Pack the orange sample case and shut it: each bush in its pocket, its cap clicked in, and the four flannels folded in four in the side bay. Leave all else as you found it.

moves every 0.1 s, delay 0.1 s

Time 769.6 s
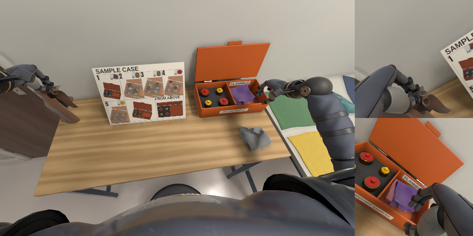C558 R601625356499600509486491599030t515524624i524569625m506569625r490540566l479539559e622599253 L387589338495597524520524405000t515458624i525448626m506446625r490457556l478458551e364564230 E492558

L514476487501505500500
L511480489501504500500
L508485492501503500500
L505492495
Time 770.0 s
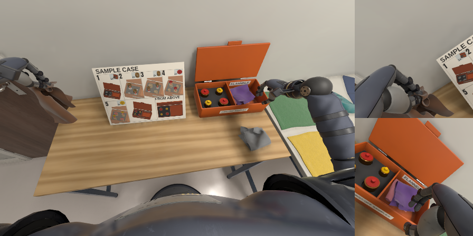C558 R601625356499600509486491599030t515524624i524569625m506569625r490540566l479539559e622599253 L392580334496597526514526404000t515458624i525448626m506446625r490457556l478458551e363553225 E492558

L501497499500501500500
L500501500
hold
hold
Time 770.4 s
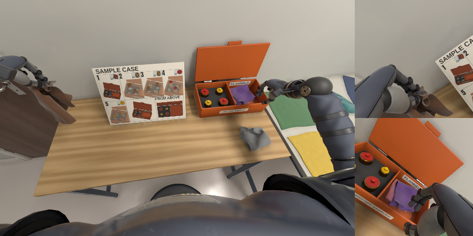C558 R601625356499600509486491599030t515524624i524569625m506569625r490540566l479539559e622599253 L392580333496597526513526404000t515458624i525448626m506446625r490457556l478458551e363551225 E492558

B499500500
B491500500
B476500500
B461500500
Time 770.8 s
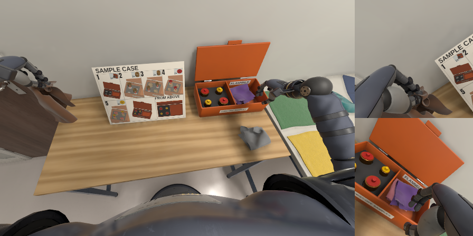C558 R601625355499600508486492599030t515524624i524569625m506569625r490540566l479539559e622599250 L392580333496597525513525404000t515458624i525448626m506446625r490457556l478458551e363551223 E492558

B451500500
B448500500
B453500500
B465500499
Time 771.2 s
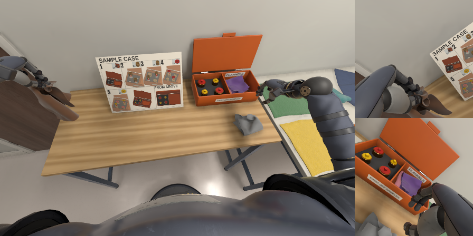C558 R601624357499600510486490599030t515524624i524569625m506569625r490540566l479539559e621599255 L392579334496596526513527405000t515458624i525448626m506446625r490457556l478458551e363551227 E492558

B482500499
L499503507
hold
hold
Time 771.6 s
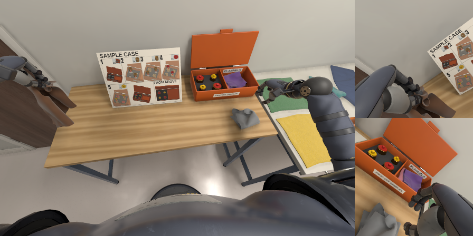C558 R601625356499600509486491599030t515524624i524569625m506569625r490540566l479539559e622599252 L392580333496597526513526404000t515458624i525448626m506446625r490457556l478458551e363551224 E492558

hold
hold
hold
hold
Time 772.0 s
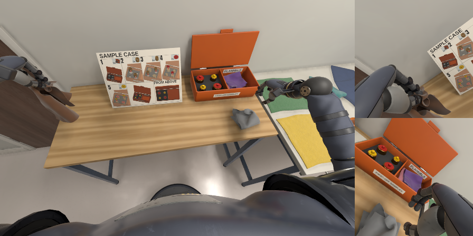C558 R601624357499600509486491599030t515524624i524569625m506569625r490540566l479539559e622599254 L392579334496596526513526404000t515458624i525448626m506446625r490457556l478458551e363551226 E492558

hold
hold
hold
hold
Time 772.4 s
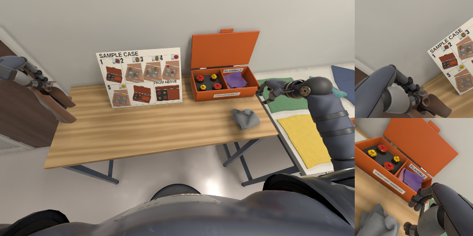C558 R601625356499600509486491599030t515524624i524569625m506569625r490540566l479539559e622599253 L392580333496597526513526404000t515458624i525448626m506446625r490457556l478458551e363551225 E492558

hold
hold
hold
hold
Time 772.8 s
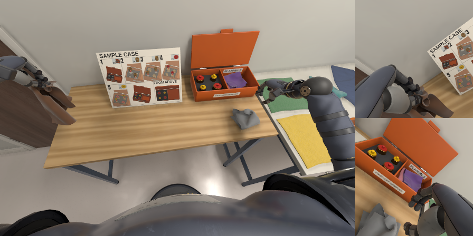C558 R601625356499600509486491599030t515524624i524569625m506569625r490540566l479539559e622599253 L392580333496597526513526404000t515458624i525448626m506446625r490457556l478458551e363551225 E492558

hold
hold
hold
hold
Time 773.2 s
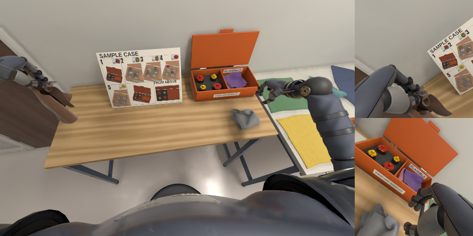C558 R601625356499600509486491599030t515524624i524569625m506569625r490540566l479539559e622599253 L392580333496597526513526404000t515458624i525448626m506446625r490457556l478458551e363551225 E492558

hold
hold
hold
hold
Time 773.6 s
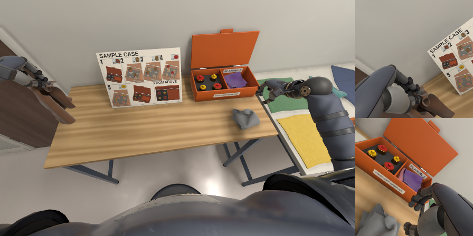C558 R601625356499600509486491599030t515524624i524569625m506569625r490540566l479539559e622599253 L392580333496597526513526404000t515458624i525448626m506446625r490457556l478458551e363551225 E492558

hold
hold
hold
hold
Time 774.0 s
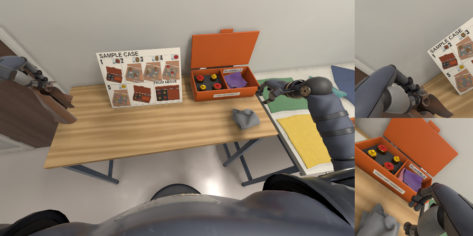C558 R601625356499600509486491599030t515524624i524569625m506569625r490540566l479539559e622599253 L392580333496597526513526404000t515458624i525448626m506446625r490457556l478458551e363551225 E492558

hold
hold
hold
hold
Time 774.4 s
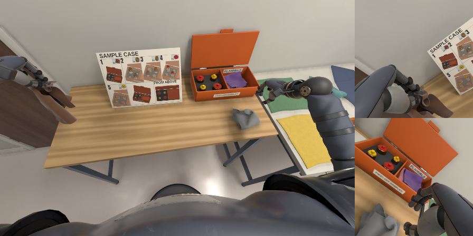C558 R601625356499600509486491599030t515524624i524569625m506569625r490540566l479539559e622599253 L392580333496597526513526404000t515458624i525448626m506446625r490457556l478458551e363551225 E492558

hold
hold
hold
hold
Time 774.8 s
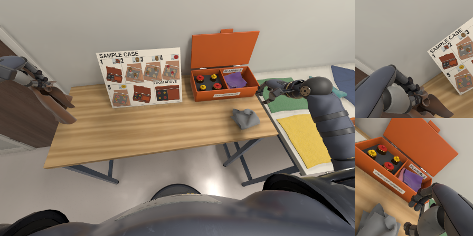C558 R601625356499600509486491599030t515524624i524569625m506569625r490540566l479539559e622599253 L392580333496597526513526404000t515458624i525448626m506446625r490457556l478458551e363551225 E492558

hold
hold
hold
hold
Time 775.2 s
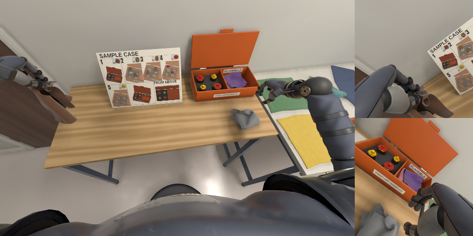C558 R601625356499600509486491599030t515524624i524569625m506569625r490540566l479539559e622599253 L392580333496597526513526404000t515458624i525448626m506446625r490457556l478458551e363551225 E492558

hold
hold
hold
hold
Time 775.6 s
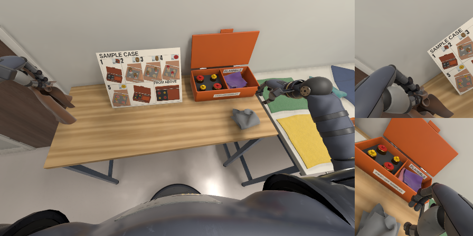C558 R601625356499600509486491599030t515524624i524569625m506569625r490540566l479539559e622599253 L392580333496597526513526404000t515458624i525448626m506446625r490457556l478458551e363551225 E492558

hold
hold
hold
hold
R494498498499500503500t500497500i500503500m500503500 L505500500
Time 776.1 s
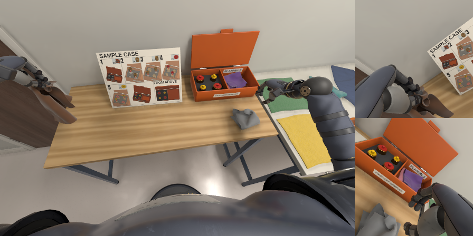C558 R601625356499600509486491599030t515524624i524569625m506569625r490540566l479539559e622599253 L392580333496597526513526404000t515458624i525448626m506446625r490457556l478458551e363551225 E492558

R487497497499500507500 L510500501
R480496496498499511500 L516499501
R476495494497499514500 L519499502
R473494493497499516500 L523500502
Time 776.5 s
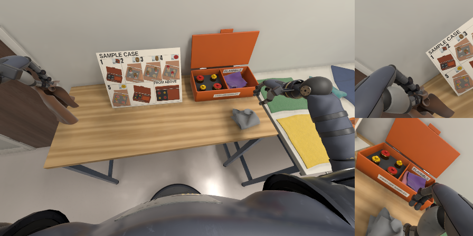C558 R594623355487599507486492599036t515521624i524572625m506572625r490540566l479539559e620601253 L397579334496597526513526404000t515458624i525448626m506446625r490457556l478458551e364562231 E492558

R471494493497499517500 L525499502
R470494493497499518500 L524499501
R470494493497499518500 L524499501
R470494493497500517500 L524499502
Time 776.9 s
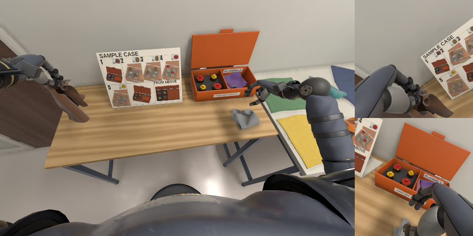C558 R581620351463593502487493599036t515521624i524572625m506572625r490540566l479539559e616606253 L407579334496597526513526404000t515458624i525448626m506446625r490457556l478458551e367571240 E492558

R470494493496500517500 L524499502
R470495492496499517500 L525499502
R469496492497499517500 L525499501
R468496492497499517500 L525499501
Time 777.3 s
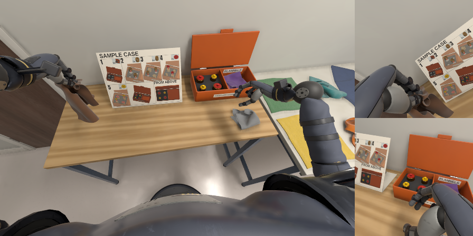C558 R567618348441581497488495599036t515521624i524572625m506572625r490540566l479539559e611611252 L418579335496597526513526404000t515458624i525448626m506446625r490457556l478458551e371577251 E492558

R467496492497499517500 L526500501
R465496492497499518500 L526500502
R464497492497499518500 L527500502
R463498492497499517500 L527499501
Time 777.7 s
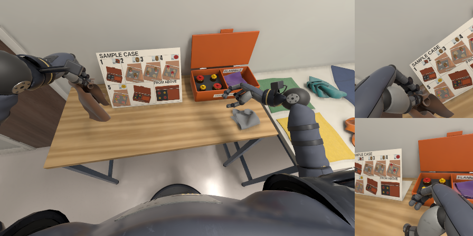C558 R552615345423563493488496599036t515521624i524572625m506572625r490540566l479539559e602617250 L428579336496597526513526404000t515458624i525448626m506446625r490457556l478458551e377581263 E492558

R463499492497499516500e472517494 L528499501
R462499492497499516500 L527499501
R461498492497499516500 L527500500
R462499491497500515500 L527500500
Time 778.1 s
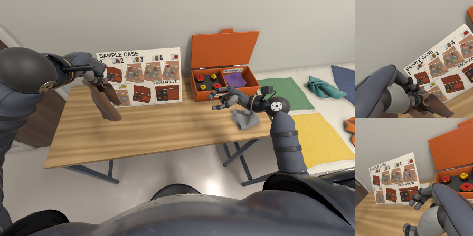C558 R535614341410542489487498599036t515521624i524572625m506572625r490540566l479539559e590624248 L440578336496597526513526404000t515458624i525448626m506446625r490457556l478458551e385583274 E492558

R462500491497500515500 L527500501
R462500492497499515500 L527500501
R462500492497499515500 L526500501e516494521
R463500492497500515500e479505491 L525500501e511487519
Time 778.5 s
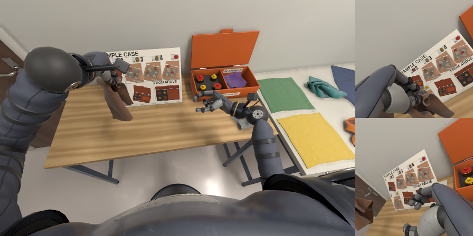C558 R518613338403521487487499599036t515521624i524572625m506572625r490540566l479539559e578628244 L452579337496597526513526404000t515458624i525448626m506446625r490457556l478458551e393583284 E492558

R466499492498500514500e493501493 L523500500e509485518
R473499494498499511500e500500497 L519500499e509488514
R481500496498500508500e495501498 L515499500e507491510
R489500498499500504500 Le505494506
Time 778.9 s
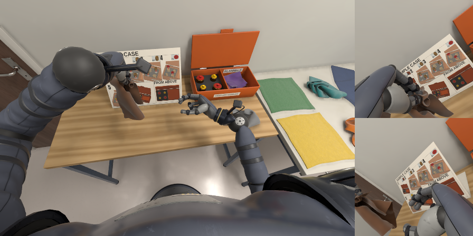C558 R505612335401502486486500599036t515521624i524572625m506572625r490540566l479539559e575629242 L460579337496597526513526404000t515458624i525448626m506446625r490457556l478458551e397578290 E492558

L502500500
hold
hold
hold
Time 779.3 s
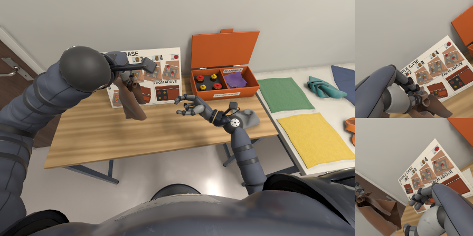C558 R503612334401500486486500599036t515521624i524572625m506572625r490540566l479539559e575629241 L462579337496597526513526404000t515458624i525448626m506446625r490457556l478458551e397578291 E492558

hold
R501500500
hold
hold
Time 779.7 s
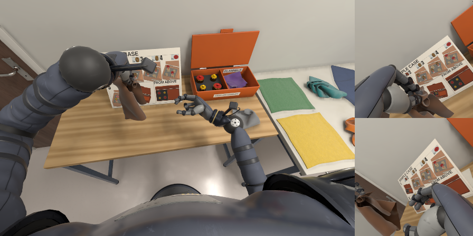C558 R503612334401500486486500599036t515521624i524572625m506572625r490540566l479539559e575629241 L462579337496597526513526404000t515458624i525448626m506446625r490457556l478458551e397578291 E492558

hold
hold
hold
hold
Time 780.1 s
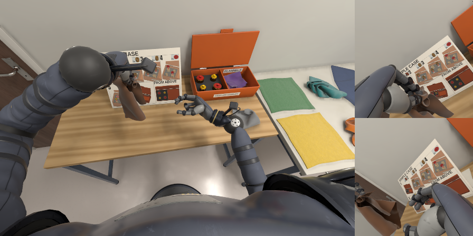C558 R503612334401500486486500599036t515521624i524572625m506572625r490540566l479539559e575629241 L462579337496597526513526404000t515458624i525448626m506446625r490457556l478458551e397578291 E492558

hold
hold
hold
hold
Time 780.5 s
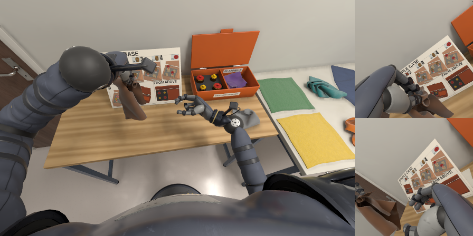C558 R503612334401500486486500599036t515521624i524572625m506572625r490540566l479539559e575629241 L462579337496597526513526404000t515458624i525448626m506446625r490457556l478458551e397578291 E492558

hold
hold
hold
hold
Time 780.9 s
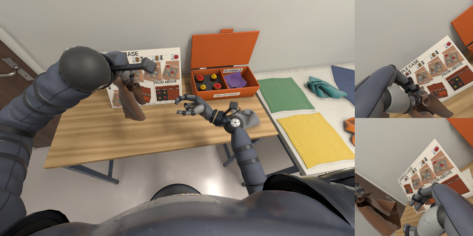C558 R503612334401500486486500599036t515521624i524572625m506572625r490540566l479539559e575629241 L462579337496597526513526404000t515458624i525448626m506446625r490457556l478458551e397578291 E492558

hold
hold
hold
hold
